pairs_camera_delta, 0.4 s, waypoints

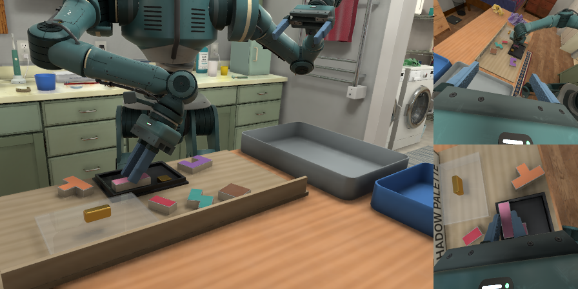R -175 60 715, -50 86 -7, -59 -28 75, 24. L 209 -286 921, -57 69 -45, -78 -26 57, 110. Base. Camera 355, 5 -94 -33

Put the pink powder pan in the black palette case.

R: position x=+0 y=+10 z=+1 rotation rx=+0.5 ry=+0.0 rz=-0.2 grip=-6 | L: position x=-1 y=-1 z=+0 | base forward=+0 left=+0 turn_left=+0.0
